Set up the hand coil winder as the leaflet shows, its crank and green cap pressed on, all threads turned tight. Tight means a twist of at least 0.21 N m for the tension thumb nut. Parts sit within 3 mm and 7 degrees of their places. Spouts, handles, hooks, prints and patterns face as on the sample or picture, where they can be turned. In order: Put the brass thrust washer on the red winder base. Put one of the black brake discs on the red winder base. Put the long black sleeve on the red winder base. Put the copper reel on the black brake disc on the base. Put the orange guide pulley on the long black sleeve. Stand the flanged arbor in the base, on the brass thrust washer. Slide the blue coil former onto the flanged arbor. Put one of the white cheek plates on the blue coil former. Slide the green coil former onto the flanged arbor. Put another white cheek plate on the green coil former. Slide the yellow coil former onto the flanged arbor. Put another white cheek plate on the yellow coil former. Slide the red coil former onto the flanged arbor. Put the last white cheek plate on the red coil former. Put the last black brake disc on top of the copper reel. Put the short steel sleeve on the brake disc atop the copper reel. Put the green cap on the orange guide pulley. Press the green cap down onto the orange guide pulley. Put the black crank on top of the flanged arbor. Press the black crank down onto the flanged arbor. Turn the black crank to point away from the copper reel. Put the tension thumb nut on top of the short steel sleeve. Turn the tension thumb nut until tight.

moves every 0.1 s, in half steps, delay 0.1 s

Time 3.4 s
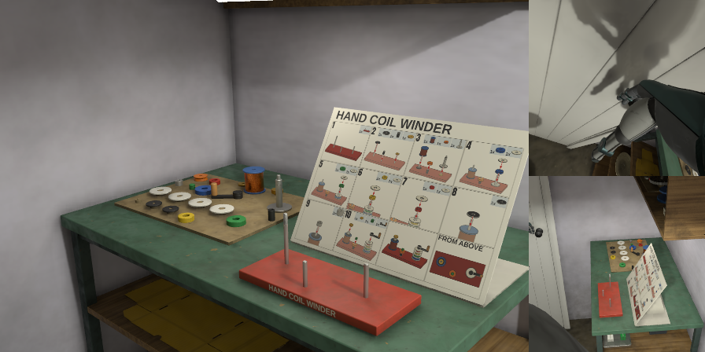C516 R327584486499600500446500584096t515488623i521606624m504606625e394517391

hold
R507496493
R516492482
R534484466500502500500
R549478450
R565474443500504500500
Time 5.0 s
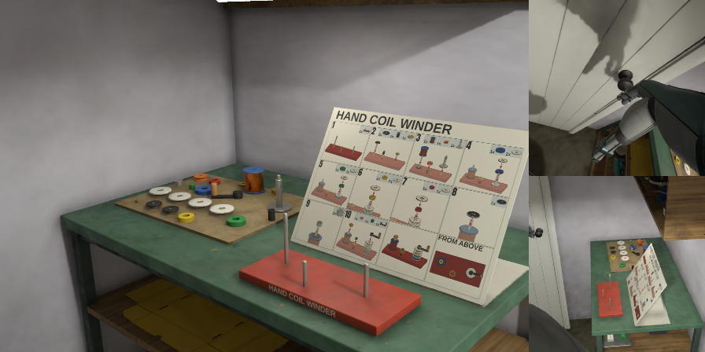C516 R351578471500600500454500589096t515488623i521606624m504606625e408519368

R545510549500518500500
R563512565501522501500
R577512570501524499500
R588514566501526499500
R596514560500528500500
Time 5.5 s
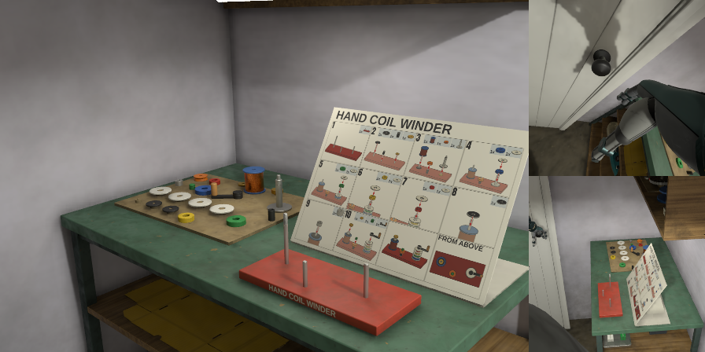C516 R366581486500600500472500596096t515488623i521606624m504606625e403517374

R602514555500528500500
R606514547501526499500
R612514540501526499500
R616514530501528499500
R616512521501528499500
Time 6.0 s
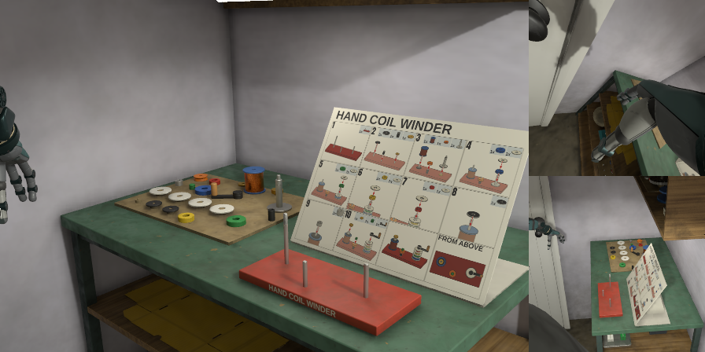C516 R393585499500600499498501600096t515488623i521606624m504606625e400517382

R617512514501526499500
R619514506501526499500
R619514497501526499500
R617514490501526499500
R617512482500526500500
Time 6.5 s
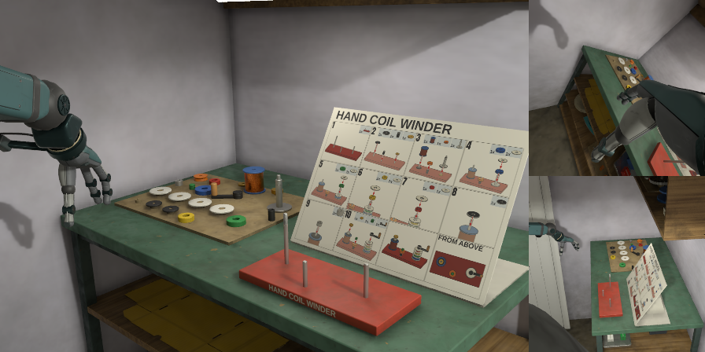C516 R422588501500600500523500597096t515488623i521606624m504606625e401517387

R616514476499526499500
R613514468499526499500
R611514461501526499500
R610512454501526499500
R606512448499526499500
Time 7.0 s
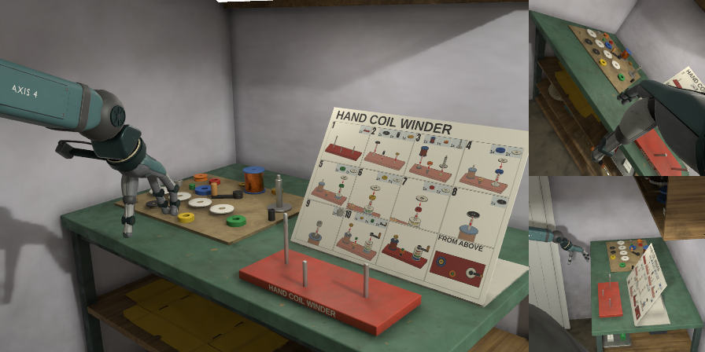C516 R452592493500600500546500589096t515488623i521606624m504606625e403517390

R603514443499526499500
R600514437501526499500
R597514432501526499500
R593514428499526499500
R586512426499524499500
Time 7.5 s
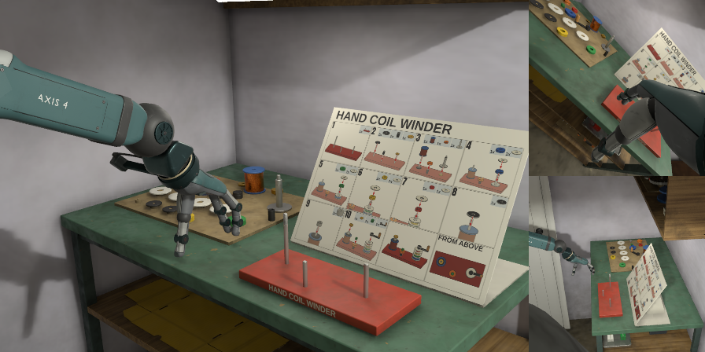C516 R477596478500600501566500575096t515488623i521606624m504606625e405517390

R574510430499522499500
R557508443499518499500
R538506461499512499500
R520504478
hold
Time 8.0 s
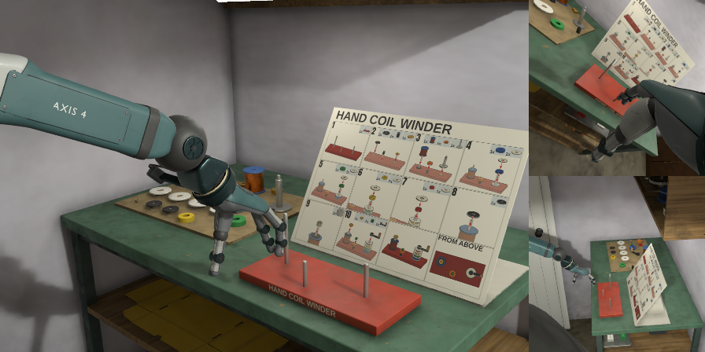C516 R492598464500600500577500563096t515488623i521606624m504606625e408517390

hold
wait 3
Rm500499500
Ri498500500m500485500
Ri496500500m500453485
Ri495500500m501445465
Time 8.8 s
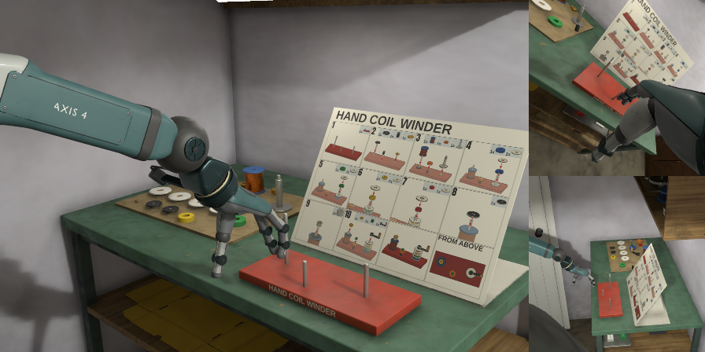C516 R493598464500600500577500563096t515488623i521606624m504603625e408517390

Rm502458453
Ri498500500m502482464
hold
hold
hold
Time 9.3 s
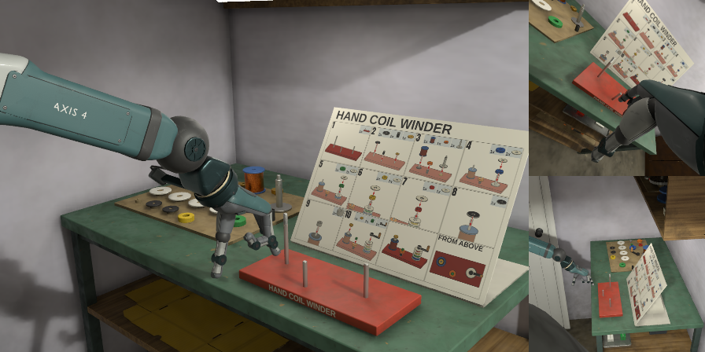C516 R493598464500600500577500563072t515488623i516605624m506544576e408517390

R500496500m500500499
R500486500e500488500
R500474500e500472500
R500462500e500462500
R500454500e499460499
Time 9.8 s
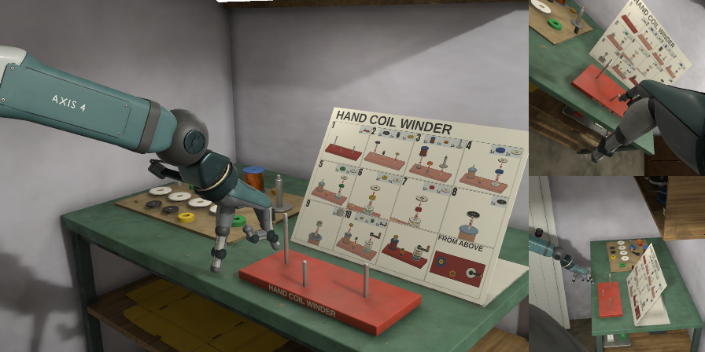C516 R493595464500600500577500563072t515488623i516605624m506544574e408515389

R500450500e497460497
R500456500e499460499
R500460500e500460500
R500462500e500460500
R500460500e500460500
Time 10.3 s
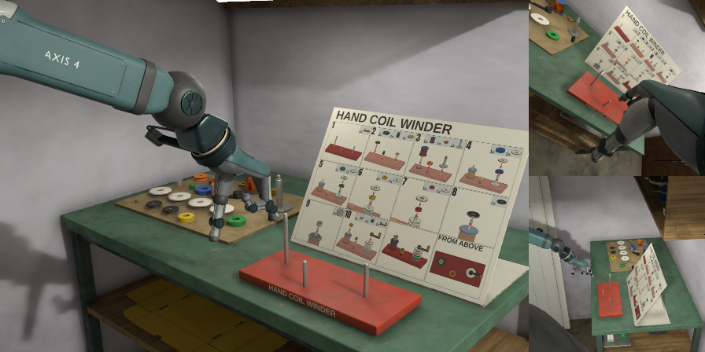C516 R493582464500600500577500563072t515488623i516605624m506544574e407503389

R500462500e500460500
R500462500e500460500
R500460500e500460500
R500462500e500460500
R500462500e500460500
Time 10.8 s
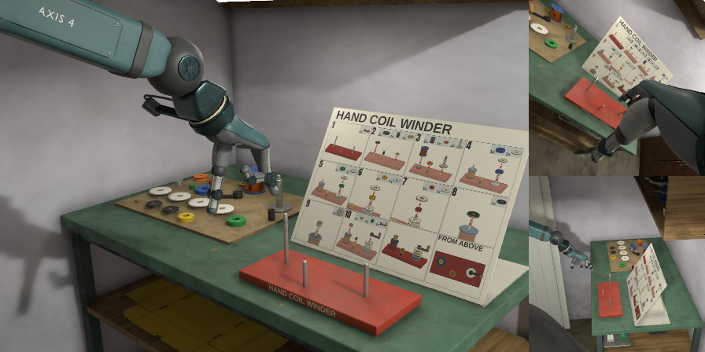C516 R493571464500600500577500563072t515488623i516605624m506544574e407492389

R500464500e500460500
R500472500e503460503
R500484500e503474503
hold
hold
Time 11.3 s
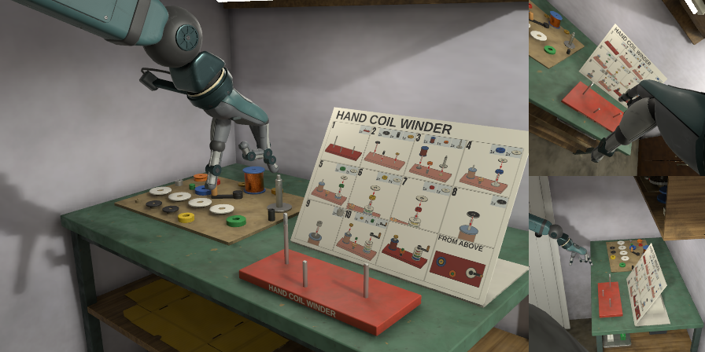C516 R493563464500600500577500563072t515488623i516605624m506544574e408482390

hold
hold
hold
B502500503
B508500513
B517500527
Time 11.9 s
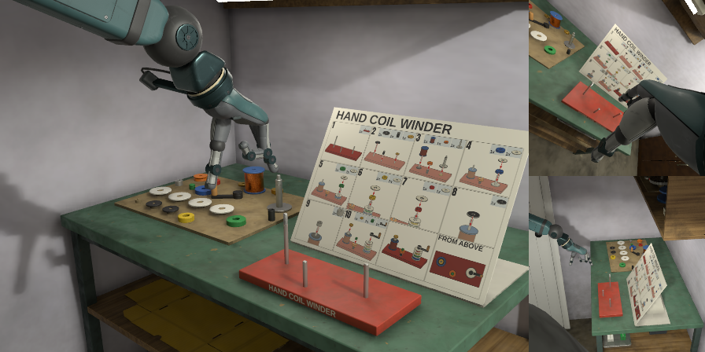C516 R493563464500600500577500563072t515488623i516605624m506544574e408482390

R500502506500500500500 B525501541
B532502552
B538502560
B543502566
R500500503 B545503571
